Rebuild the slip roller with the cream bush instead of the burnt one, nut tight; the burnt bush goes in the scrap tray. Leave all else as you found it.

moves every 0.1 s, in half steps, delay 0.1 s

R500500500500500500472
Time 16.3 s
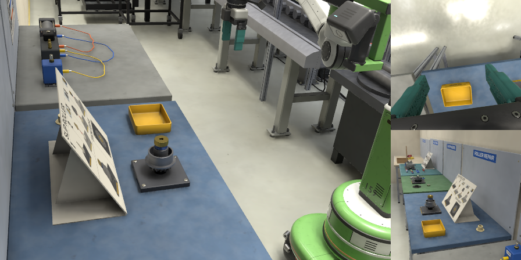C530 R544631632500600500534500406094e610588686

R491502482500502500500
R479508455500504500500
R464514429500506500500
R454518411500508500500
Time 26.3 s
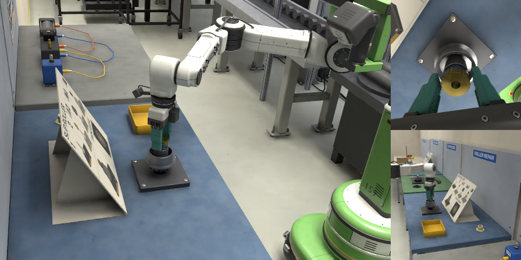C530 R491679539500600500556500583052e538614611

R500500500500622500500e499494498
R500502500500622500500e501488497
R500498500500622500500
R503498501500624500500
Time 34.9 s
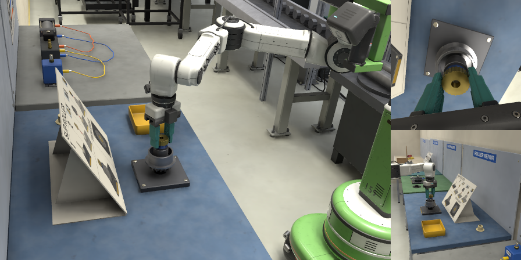C530 R491679539500600500556500583041e538614611

R500498500500378500500e499502498
R500498500500378500500
R500498500500378500500e498504496
R500498500500378500500
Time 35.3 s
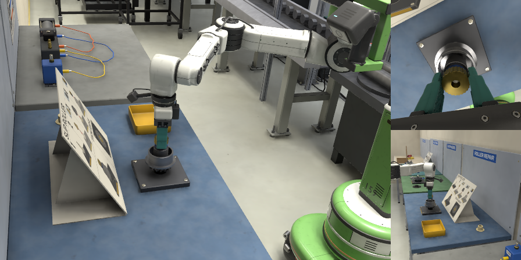C530 R491679539500600500471500596041e538615611

R500498500501386502512e499500498
R500498500501424502500
R500498500500466500500
R500498500500490500500
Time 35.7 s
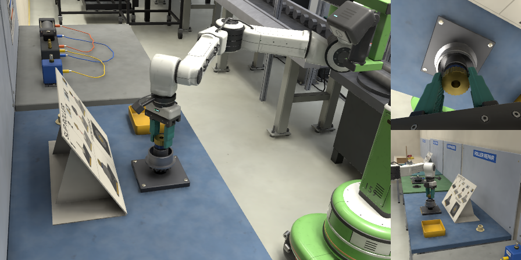C530 R491679539500600500418500557041e538616611

hold
hold
hold
hold
R500500500500548500500
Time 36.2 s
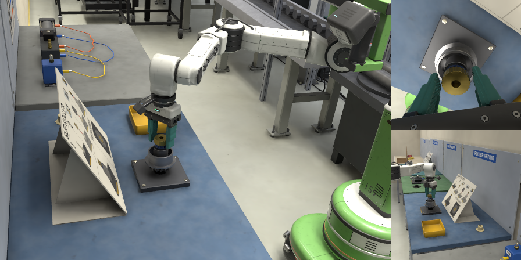C530 R491678539500600500417500555053e538616611

R500500500500594500500e498496496
R500500500500614500500
R500498500500616500500e502492499
R502500499500616500500
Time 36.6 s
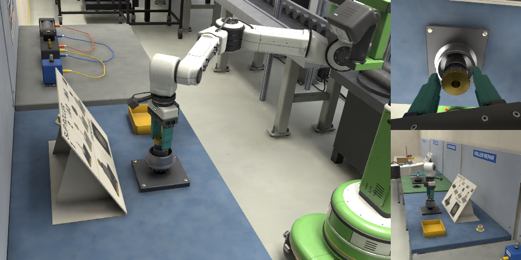C530 R491679539500600500467500594053e538615611

R500496500500616500500e500494500
R500496500500616500500
R501502502500616500500e500490500
R503502501500616500500
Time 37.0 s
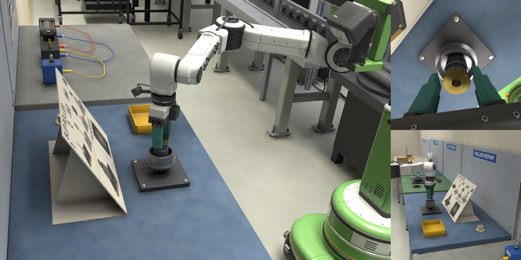C530 R491678539500600500549500587053e538614611

R500496500500616500500
R500500500500616500500e501492497
R500500500500616500500
R500498500500616500500
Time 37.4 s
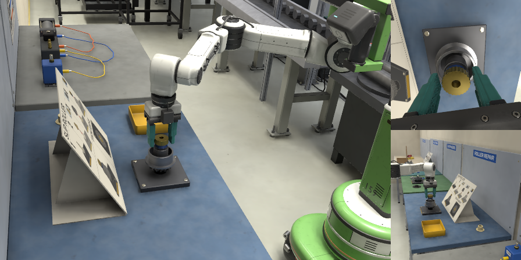C530 R491679539500600500598500521053e538613611

R500498500499616498500e499494498
R500500500500616500500
R501500502500616500500e499490498
R503502501500616500500
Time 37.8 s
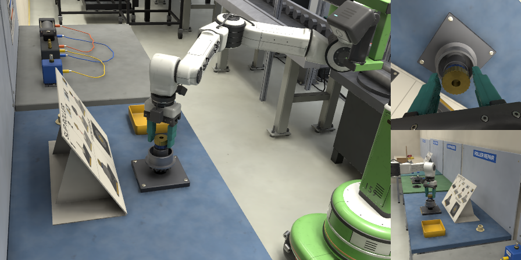C530 R491679539500600500580500440053e538612610

R500496500500616500500e501490497
R500498500500616500500
R500498500500616500460e501490497
R500498500500616500460
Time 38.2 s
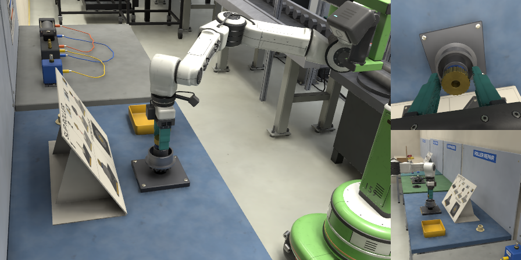C530 R491679539500600500508500400053e538610610

R500500500500610500460e501488497
R500500500500570500500
R500498500498518501460
R500498500498456501490
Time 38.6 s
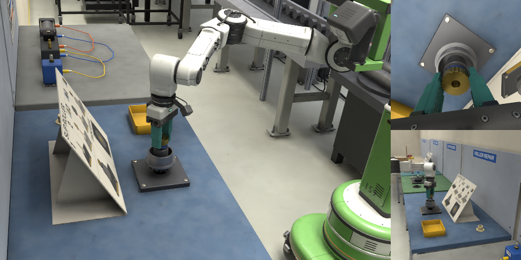C530 R491679539500600500448500414042e538608610

R500498500500410500490e501502502
R500498500500388500490
R502496499500384500500
R500496500500384500500e499510503
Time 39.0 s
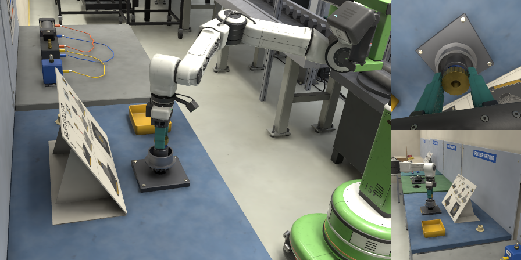C530 R491679539500600500510500400041e538610610

R500496500500384500500
R500496500500384500500e501502502
R500496500500384500500
R500494500500384500500e501502502
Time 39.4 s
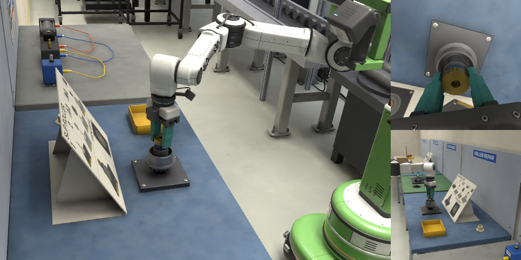C530 R491678539500600500581500442041e538612610

R500494500500384500500
R500494500500384500500e500500500
R500494500500384500500
R500494500500382500500
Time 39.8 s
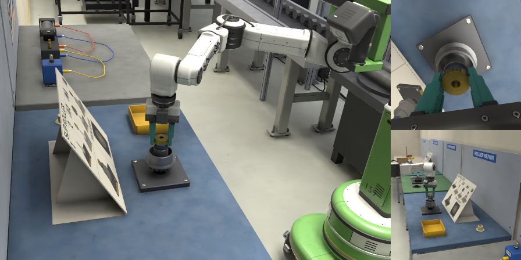C530 R491678539500600500599500512041e538613611

R500494500500382500500e500502500
R500492500500384500500
R500492500500384500500e499500498
R500492500500384500500e498500496
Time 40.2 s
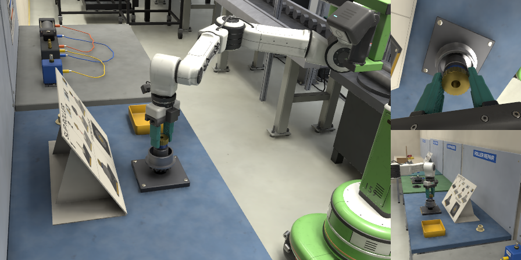C530 R491678539500600500548500588041e538614611

R500492500500384500500e498500496
R500492500500384500500e498502496
R500496500500384500500e499504498
R500498500500384500500
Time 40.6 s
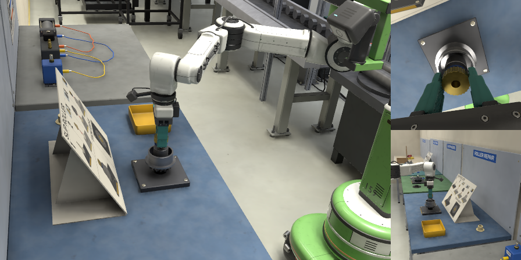C530 R491677539500600500465500594041e538615611

R500496500500392500500e499502498
R500498500500430500500
hold
R500500500500496500500
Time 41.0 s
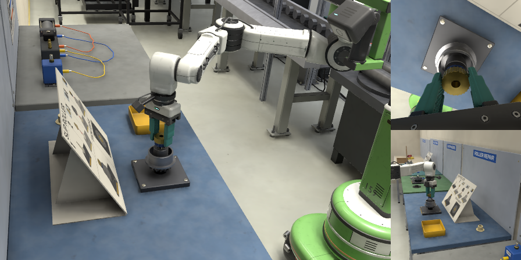C530 R491677539500600500417500556041e538615611

hold
R500494500
R500476500
R499456503498502501500
R487444519498510501500e503466512
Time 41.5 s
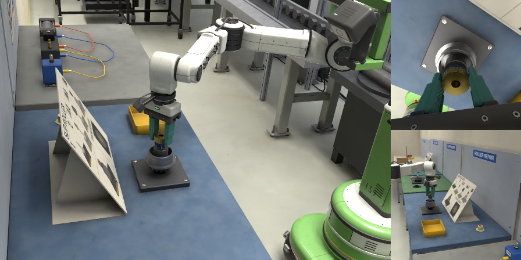C530 R491674539500600500417500555041e538613611

R471444542500520500500e504466518
R454468566502528499500e504484522
R439500582500532500500e502502528
R437534587500532500500e503518530
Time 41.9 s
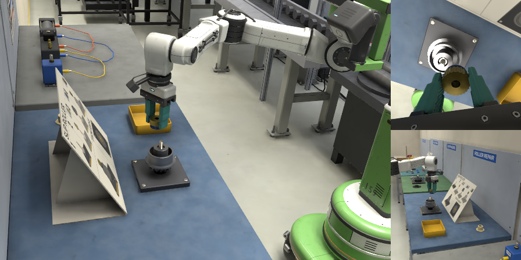C530 R483666549500600500427500568041e539610616

R442550583500532500500e503526525
R448568573500532500500e501540517
R453578564501532502500e500544509
R462592551501532502500e501550502
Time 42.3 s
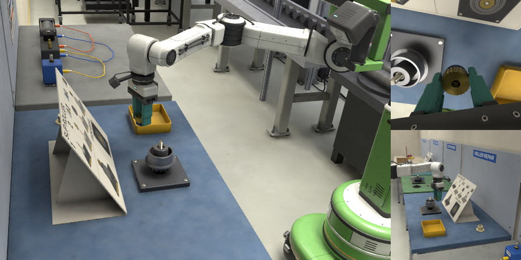C530 R472678566501600500445501583041e539617619

R470598541501530502500e499556494
R482594524500528500500e501554488
R493582512500524500500e501546488
R496558502501514502500
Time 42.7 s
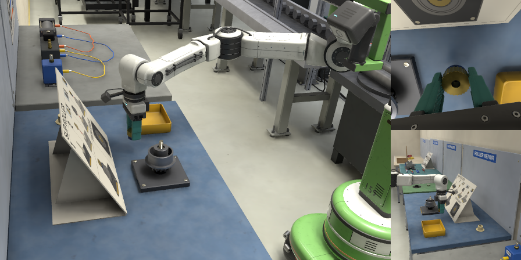C530 R466698574501600500464501593041e539628617

R500540500501504502515
R502520499
hold
hold
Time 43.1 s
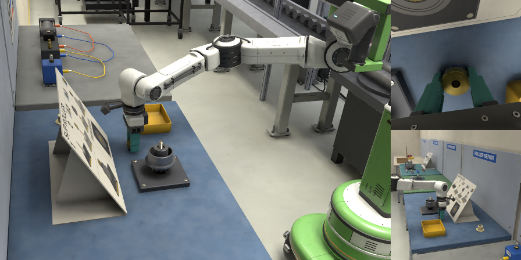C530 R466706574500600500467500595041e540632616

hold
hold
hold
hold
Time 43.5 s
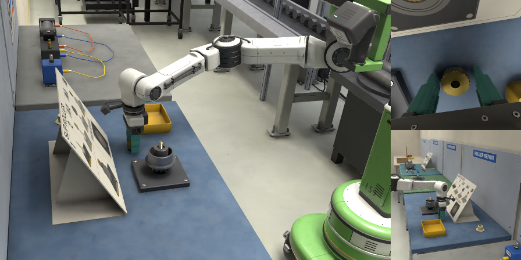C530 R466706574500600500467500595056e540632616

R500480500
R502458499500500500538
R504428494
R509410487e500448513
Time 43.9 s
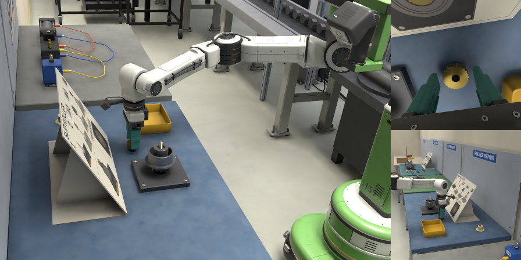C530 R466698574500600500467500595056e539628618

R519404475e498444510
R529410464e498448505
R540424448e498454496
R545434437
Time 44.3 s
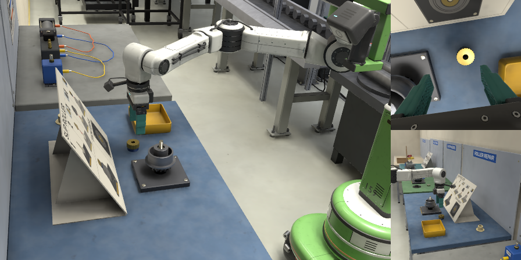C530 R472679566500600500467500595088e539616620

R553454426
R558468422
R560492421e496490473
R558510422e497496470
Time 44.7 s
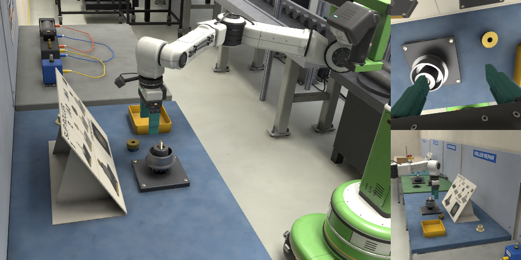C530 R483672549500600500467500595094e539613615

R547534436
R535556452
R519570475
R506572490500500500460
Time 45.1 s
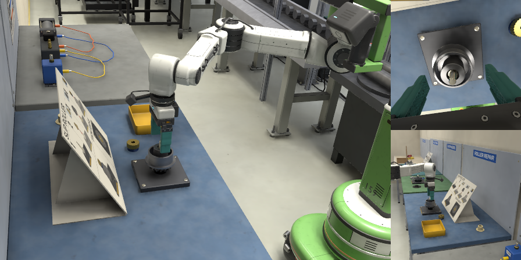C530 R491683539500600500467500595094e538618611

R500554500500500500460e497524499
R500532500498500501460
R499512503
hold
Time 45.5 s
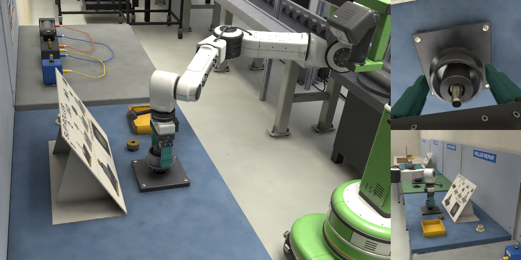C530 R491691539500600500467500595088e538622610

R500498500500500500460
R500498500500500500460
R500500500500500500490
R500500500500500500490
R500500500500500500490
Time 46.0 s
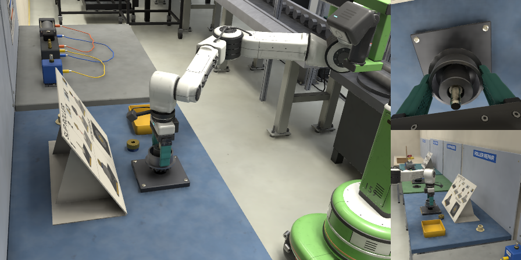C530 R491691539500600500467500595076e538622610

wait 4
R500468500
R500434500
R499404498
R503396496e502442499
R512408483e501446488
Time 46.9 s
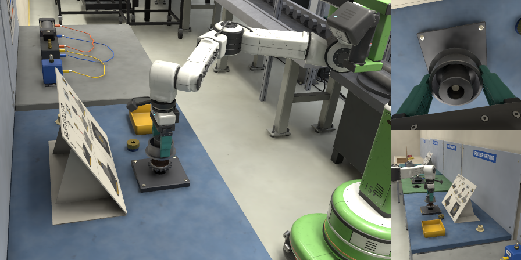C530 R491678539500600500468500595076e538614611

R525428464e500462478
R541462441e499476461
R552484427e498488450
R558508422e499502445
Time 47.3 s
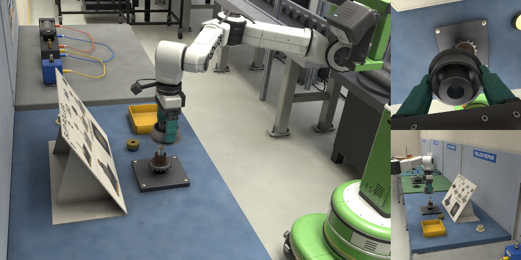C530 R497667530500600500467500595076e538609604

R554522423e499512447
R552538427e500520445
R549548430e502526448
R544558439e502538448
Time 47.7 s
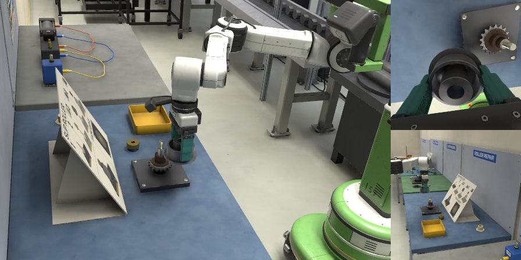C530 R508674513500600500467500595076e538613593

R539566446e503538454
R532578456e506544462
R524580467e507544468
R516574482e506544480
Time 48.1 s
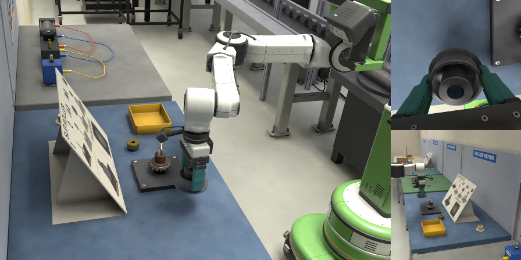C530 R515690502500600500467500595076e539623584

R506560490e506538488
R504546498e504528494
R500536500500500500516e503516492
R501518502
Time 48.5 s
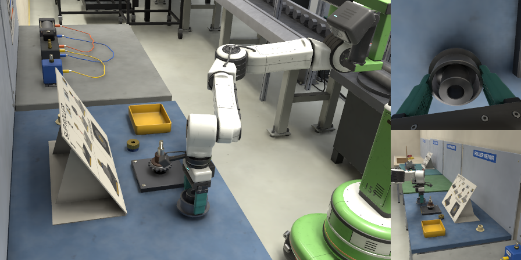C530 R516704500500600500467500595076e540630581

R500502500
hold
hold
R501500502
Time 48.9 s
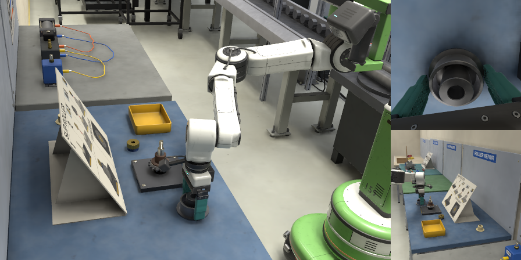C530 R516705500500600500467500595092e540630581

hold
hold
R501462502
R501424502500500500468
R496400506e493444514
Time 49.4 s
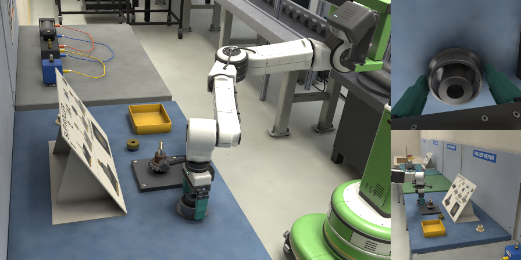C530 R516700500500600500467500595092e539626583

R491402513e493442519
R477406531
R467416547
R457432563e494458549
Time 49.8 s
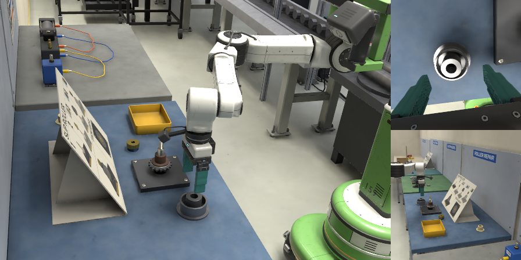C530 R513680505499600500467500595077e538615589

R451450574
R444470582
R440488584
R440510584e499502554
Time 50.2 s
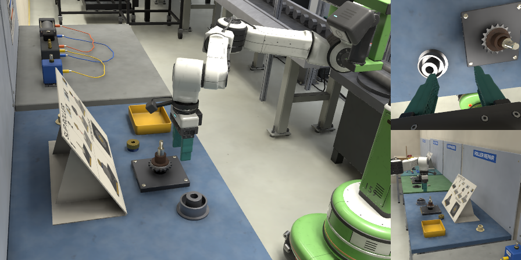C530 R502671521500600500467500595060e537612601

R445526581
R454548566
R466566549
R483576526
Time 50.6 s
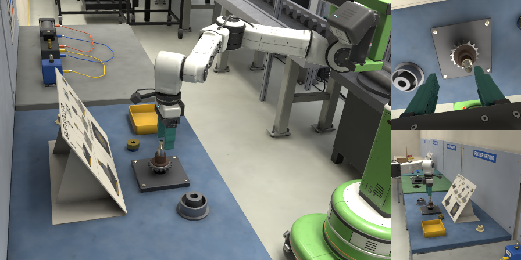C530 R492678537500600500467500595060e538617610

R495572509500500500460e501536502
R500554500500500500460
R500530500501500502460
R502514499
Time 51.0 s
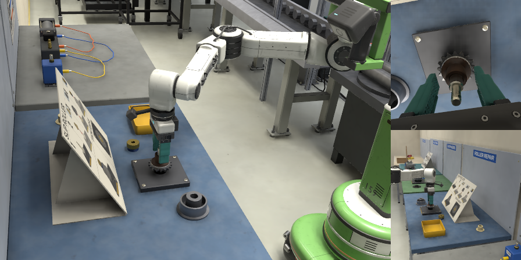C530 R491691539500600500467500595060e538623610

hold
hold
R500500500500500500460
R500498500500500500460
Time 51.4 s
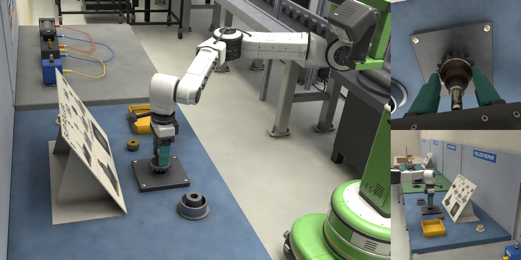C530 R491693539500600500467500595044e538623610

R500498500500500500461
R500498500
hold
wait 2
R500466500
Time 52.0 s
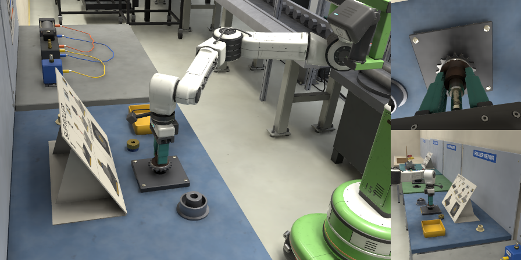C530 R491693539500600500467500595033e538623610

R500430500
R500406500
R500406504e500448504
R497418526e502452519
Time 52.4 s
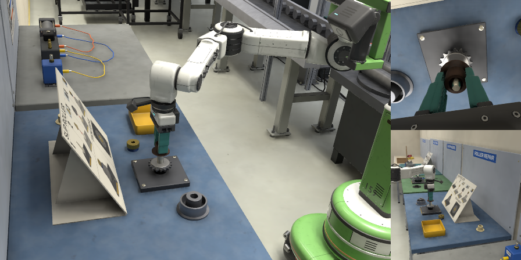C530 R490678539499600500467500595033e538615611

R489438552499502498500e508462540
R484464578499504498500e509482557
R479476596e516484572
R477494606500502500500e517496574
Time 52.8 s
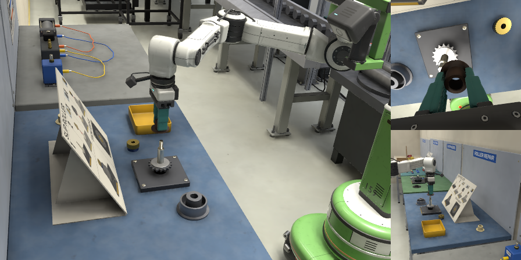C530 R488667551500600500469500595033e540609622

R477506606500504500500e521502572
R477512606
R477516606502502499500
R476522604502504499500e522512556
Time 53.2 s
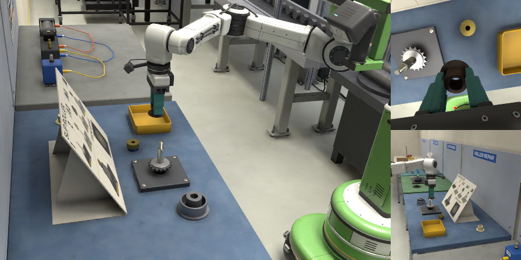C530 R484668574500600500471500596033e545611637

R477526601e522512551
R477532601500504500500e523518549
R478540599e523522544
R479546596500504500500
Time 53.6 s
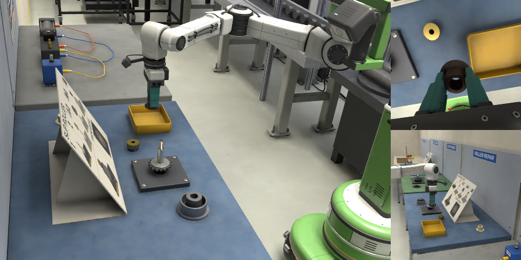C530 R479675596500600500473500596033e550614647

R481554591
R483568581501502502500
R484574569501502502500e512542516
R491576546e508538507
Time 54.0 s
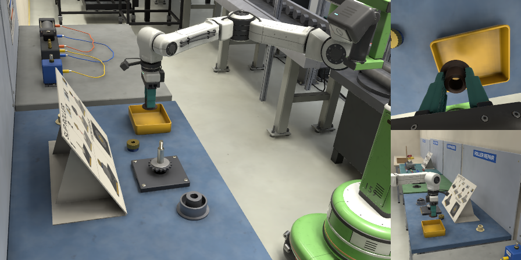C530 R476687614500600500475500597033e553622652

R494570525500504500500e501532497
R498554510
R499534503501500502500
R500524500
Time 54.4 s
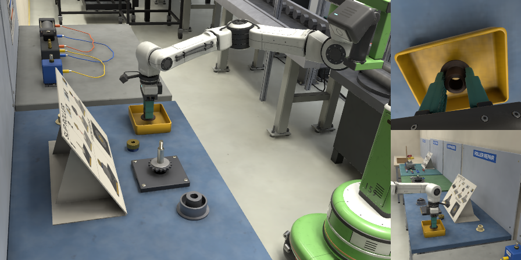C530 R475701619500600500477500597033e553628651

R502522499500500500515
R500514500
R500504500
hold
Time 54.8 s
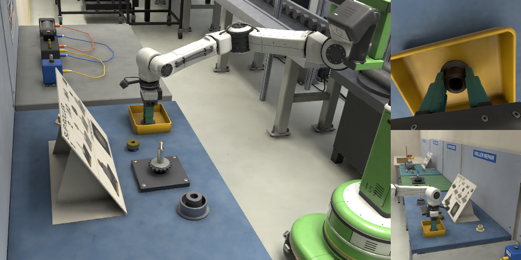C530 R475704619500600500477500597041e553630651

hold
hold
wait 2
R500480500
R500456500500500500512
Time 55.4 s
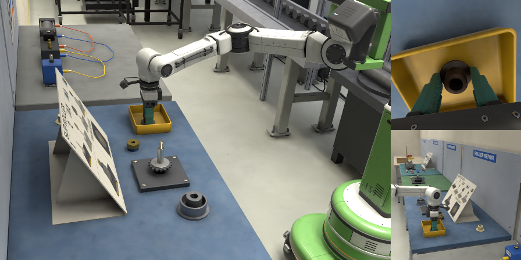C530 R475704619500600500477500597048e553630651

R500426500
R500406500e502446510
R502394499e502436508
R500396500
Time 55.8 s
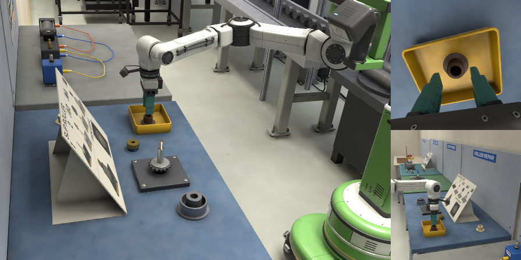C530 R475688619500600500477500597056e554619653

R500408500
R500422500
R502456499
R500484500
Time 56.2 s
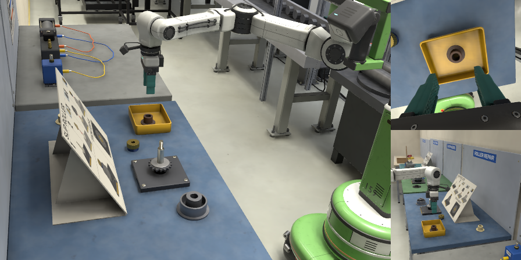C530 R475670619500600500477500597060e554612653

hold
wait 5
R502500499
hold
hold
